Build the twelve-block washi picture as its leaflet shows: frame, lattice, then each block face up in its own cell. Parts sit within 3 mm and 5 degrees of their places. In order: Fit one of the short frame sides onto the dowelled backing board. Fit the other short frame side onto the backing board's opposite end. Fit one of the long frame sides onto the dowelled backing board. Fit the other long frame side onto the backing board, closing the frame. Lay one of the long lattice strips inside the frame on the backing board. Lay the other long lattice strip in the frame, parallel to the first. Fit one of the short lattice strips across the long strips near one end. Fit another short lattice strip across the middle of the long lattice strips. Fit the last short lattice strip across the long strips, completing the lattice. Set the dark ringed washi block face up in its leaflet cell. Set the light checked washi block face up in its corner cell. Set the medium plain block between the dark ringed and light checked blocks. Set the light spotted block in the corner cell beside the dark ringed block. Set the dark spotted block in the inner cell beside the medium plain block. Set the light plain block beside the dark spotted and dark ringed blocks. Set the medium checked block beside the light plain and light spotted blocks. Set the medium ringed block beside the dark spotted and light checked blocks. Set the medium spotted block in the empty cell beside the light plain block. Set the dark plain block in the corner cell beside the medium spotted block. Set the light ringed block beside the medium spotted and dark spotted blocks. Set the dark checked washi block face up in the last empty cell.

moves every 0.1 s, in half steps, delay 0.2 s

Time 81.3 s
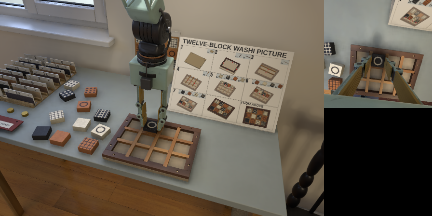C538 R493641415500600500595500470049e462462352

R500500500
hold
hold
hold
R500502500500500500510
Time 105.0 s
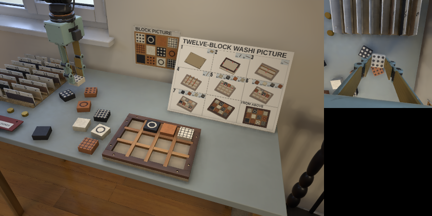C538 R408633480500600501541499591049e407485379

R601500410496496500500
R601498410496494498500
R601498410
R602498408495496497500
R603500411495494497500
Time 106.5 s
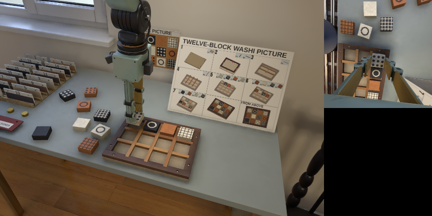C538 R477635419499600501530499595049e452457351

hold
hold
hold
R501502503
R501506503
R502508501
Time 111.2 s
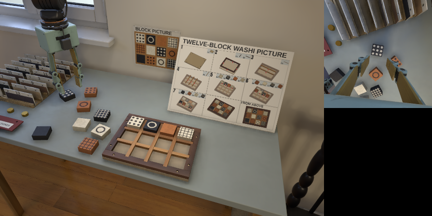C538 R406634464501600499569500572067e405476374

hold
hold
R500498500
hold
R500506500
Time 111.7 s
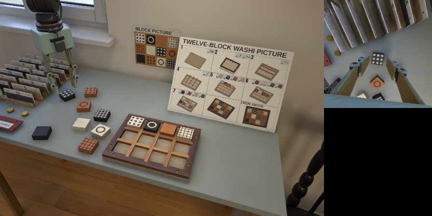C538 R399638468500600499572500569067e402480376

R498516499
R498526499
R498530499
R500524500
R500516500
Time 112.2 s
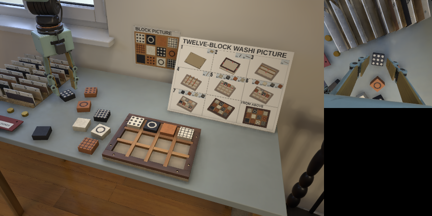C538 R399640468500600500572500569067e402482377

R500506500500500500460
R500500500500500500460
R500500500500500500460
R500500500502500501460
R500500500502500501460
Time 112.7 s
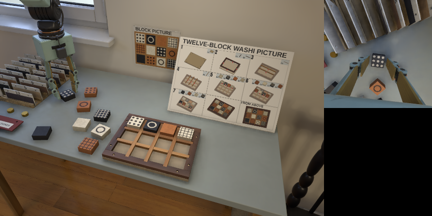C538 R398645468500600500572500569067e402484378

R500500500500500500490
R500494500500500500490
R500480500500500500490
R504462497500502500500
R513450491498504499500
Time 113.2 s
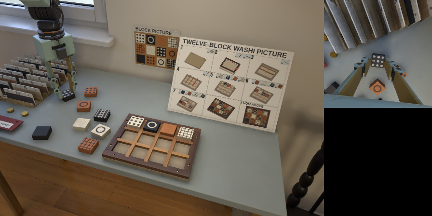C538 R398645468500600500572500569049e402483378

R532450476498510499500
R560458456500518500500
R587474439500524500500
R601488428497528501500
R606494424497530501500
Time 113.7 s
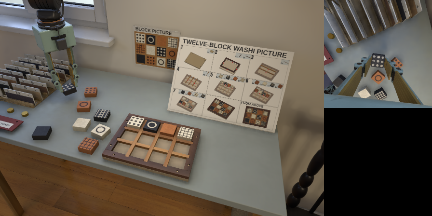C538 R405634464500600501577499564049e405473372

R606500424496532500500
R606498424496532498500
R608500424496532498500
R607500422496530498500
R607500422496530498500
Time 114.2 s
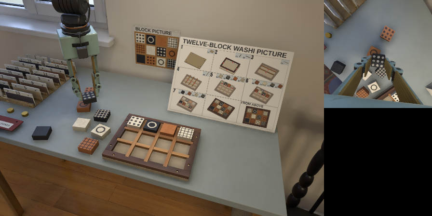C538 R429632447499600502590500543049e423461363

R606500424496532498500
R606500424495532497500
R608502424496532498500
R609500423496530498500
R609498423496530498500
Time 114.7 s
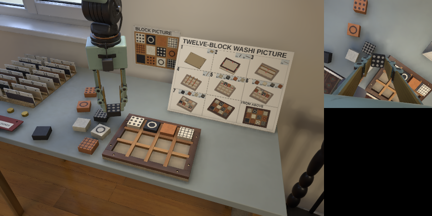C538 R460632425499600502599501513049e440455353

R608500424496532498500
R604502427496532498500
R596502430497528496500
R583506439497524496500
R566510453497520496500
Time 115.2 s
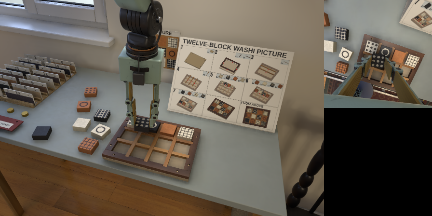C538 R488632406498600501599502485049e459451343

R547518470497514496500
R523524485
R506522496
R500514500
hold
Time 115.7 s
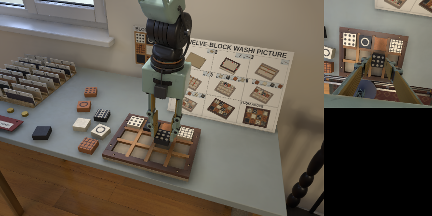C538 R503635395499600501595501470049e469452338

hold
hold
R501502503
R501504503
R501508503
R502508501
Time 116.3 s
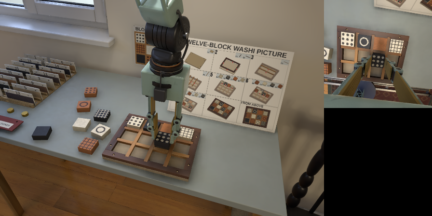C538 R503637395500600500595500470049e469454340

R502510501
R500510500
R500510500
R500508500
R500508500
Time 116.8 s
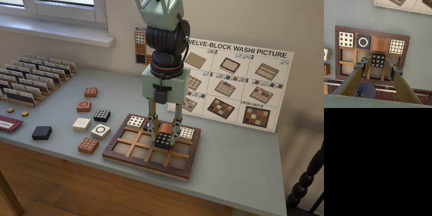C538 R503639395500600500595500470049e470455341

R500510500
R500508500
hold
hold
R500500500500500500500
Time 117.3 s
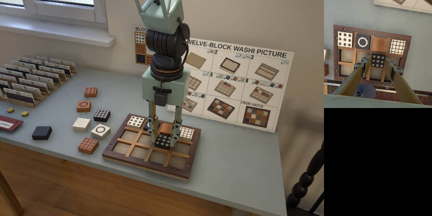C538 R503641395500600500595500470049e471457342

hold
hold
hold
R500500500500500500510
R500500500500500500508
hold
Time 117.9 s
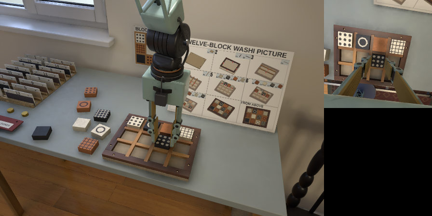C538 R503641395500600500595500470049e471456342

hold
R500498500
R500486500
R496474500
R484470505
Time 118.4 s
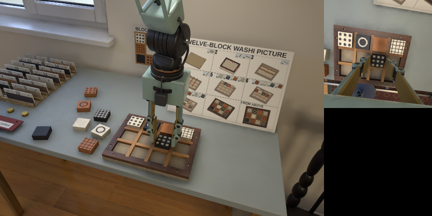C538 R503641395500600500595500470057e471456342

R464474513500498500510
R435482523500496500500
R408488532500494500500
R388494540500494500500
R377498543500494500500
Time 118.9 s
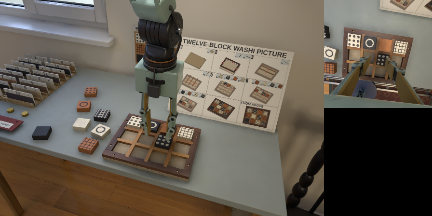C538 R496635398500600500596500471065e464452340

R371500542499494502500
R371500542499494502500
R373500543501494503500
R373500543501492503500
R376502541500492504500
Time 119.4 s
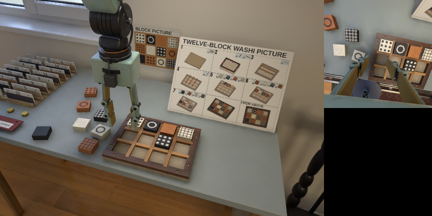C538 R465634408502600500597498476067e443450348

R382504539500494504500
R400508534500494504500
R420512529
R450518519
R473520509503498504500
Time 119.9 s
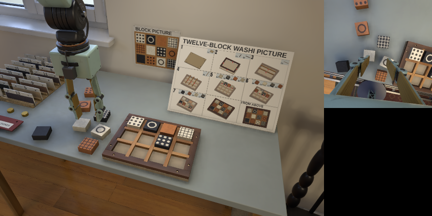C538 R434635418502600499598498482067e423452354

R492514503
hold
hold
hold
R500502500
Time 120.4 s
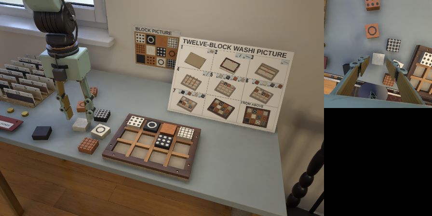C538 R427638420501600500599499484067e419454357

R502514501
R502526501
R502530501
R500524500
R500516500
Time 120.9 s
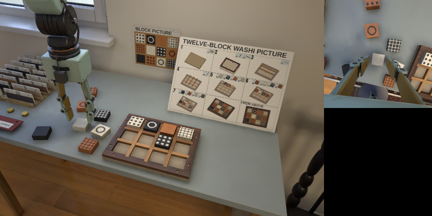C538 R427640420500600500599500484067e420456358

R500510500500500500460
R500502500500500500460
R500500500500500500460
R500500500500500500460
R500500500500500500460
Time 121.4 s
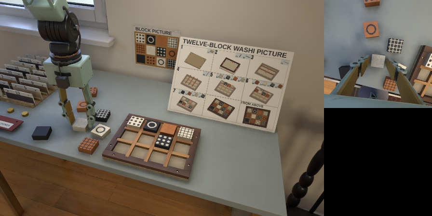C538 R427645420500600500599500484066e420459361

R500500500500500500490
R500498500500500500490
R500484500500500500490
R503466499
R514450494500502500500
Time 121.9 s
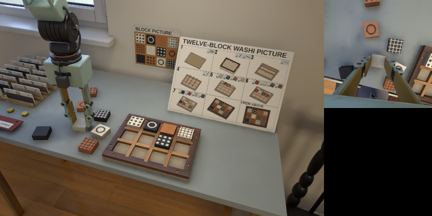C538 R427645420500600500599500484049e420458361

R536448487
R571458475499504502500
R600472466499506502500
R621486460499508502500
R628494455498510499500
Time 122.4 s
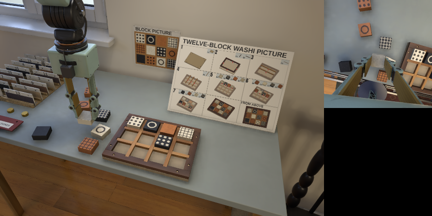C538 R434634418500600501598500482049e424451353

R629500453497510496500
R626502454497508496500
R621502456497508496500
R611506462499508497500
R590512469498506495500
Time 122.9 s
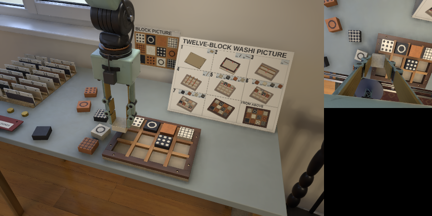C538 R470632406498600501597502474049e446449346

R568516476498504495500
R538522488
R516524495
R502518501
hold
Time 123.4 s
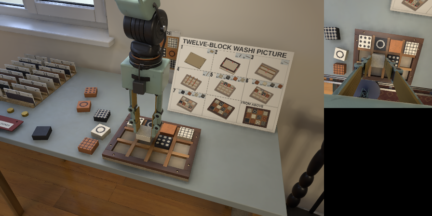C538 R488636400499600500595501470049e460451342

hold
hold
R498502499
R499504502
R499508502
R500510500
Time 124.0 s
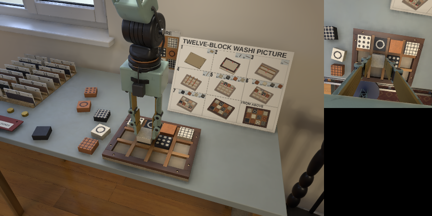C538 R488637400500600500595500470049e460453344

R500510500
R500510500
R500510500
R500510500
R500508500
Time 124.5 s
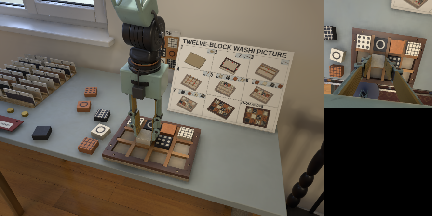C538 R488640400500600500595500470049e461454345

R500508500
hold
hold
R500500500
hold
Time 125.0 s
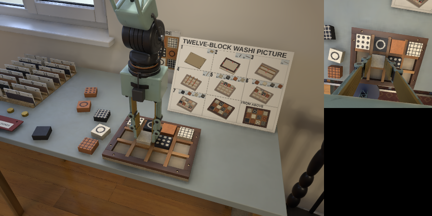C538 R488641400500600500595500470049e461455346

hold
hold
R500500500500500500510
R500500500500500500505
hold
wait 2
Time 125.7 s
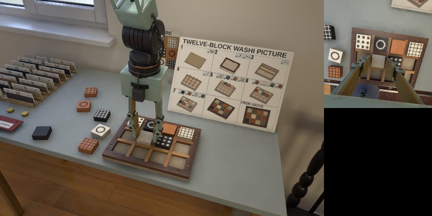C538 R488641400500600500595500470058e461455346

hold
R500496500
R500484500
R494474499
R482470500
R462476496500500500513
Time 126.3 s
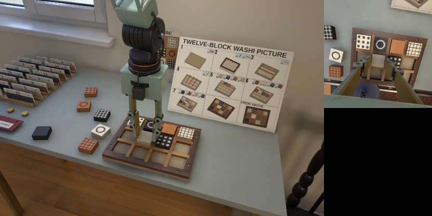C538 R488639400500600500595500470054e461454345

R432484493
R404490490
R385494489
R378498485
R376500484
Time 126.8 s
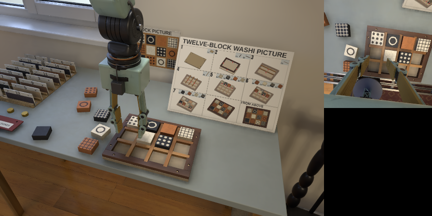C538 R472634398501600501595499470067e451448343

R386506487
R404508490
R428512491
R456518494
R479520498
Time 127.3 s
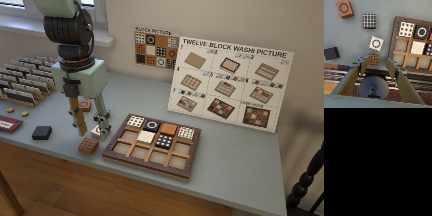C538 R443635395502600501595498470067e432444345

R494512499
hold
hold
hold
R502514501
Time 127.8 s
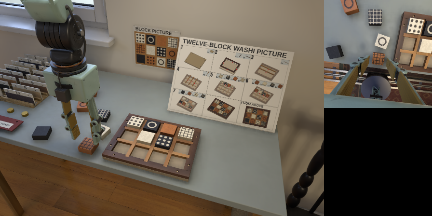C538 R439638394501600500595499470067e429445347

R502526501
R502532501
R500524500
R500516500
R500510500500500500460
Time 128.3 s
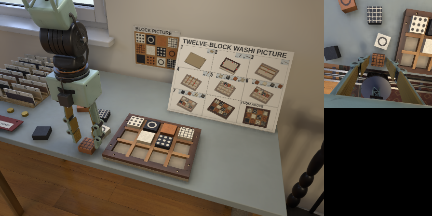C538 R439643394500600500595500470067e430449350

R499502497500500500460
R500500500500500500460
R500500500500500500460
R500500500500500500460
R500500500502500501490
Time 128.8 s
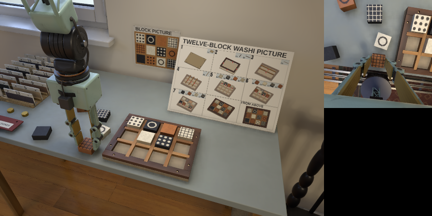C538 R439645394500600500595500470049e430450352

R500498500500500500490
R500484500500500500490
R502466501
R516450504
R535446511
